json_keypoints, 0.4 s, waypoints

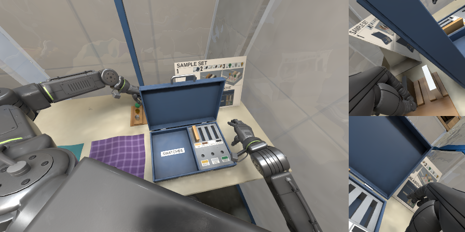R 447 -140 938, 37 11 -92, 87 31 39, 81, tips 13 -10 103, 18 89 104, 3 90 105, -11 90 102, -24 88 86. L 473 334 946, -7 -7 -99, -71 70 0, 0, tips 13 -33 105, 14 -43 105, 5 -37 63, -8 -33 55, -18 -33 50. Base. Head 19 53. Camera 122 25 1413, 56 19 -80, 33 -95 0
{"right": {"points": [401.7, -154.1, 1048.2, 403.0, -156.1, 918.1, 490.1, -124.5, 957.3], "thumb": [12.7, -10.4, 103.3], "index": [17.7, 89.0, 104.3], "middle": [3.3, 89.6, 105.3], "ring": [-10.5, 90.0, 102.2], "little": [-23.7, 87.9, 85.7]}, "left": {"points": [482.1, 343.0, 1065.1, 466.2, 341.3, 945.7, 480.4, 327.2, 945.7], "thumb": [12.6, -33.1, 105.1], "index": [14.1, -43.2, 105.3], "middle": [5.4, -36.8, 62.7], "ring": [-7.9, -33.3, 55.5], "little": [-17.7, -32.9, 49.9]}, "base": [0.0, 0.0, 0.000], "head": [0.332, 0.932]}

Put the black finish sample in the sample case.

{"right": {"points": [402.0, -154.2, 1048.0, 403.2, -156.1, 917.9, 490.3, -124.6, 957.2], "thumb": [12.5, -10.3, 103.3], "ring": [-10.6, 89.9, 102.2], "little": [-23.7, 87.8, 85.8]}, "left": {"points": [489.3, 340.2, 1063.0, 468.1, 343.9, 943.7, 492.2, 319.2, 943.7], "thumb": [11.6, -11.8, 107.5], "index": [12.1, -65.3, 108.2], "middle": [5.5, -35.8, 61.0], "ring": [-8.9, -33.8, 54.1], "little": [-16.9, -33.0, 49.2]}, "base": [-0.1, -0.3, 0.000]}
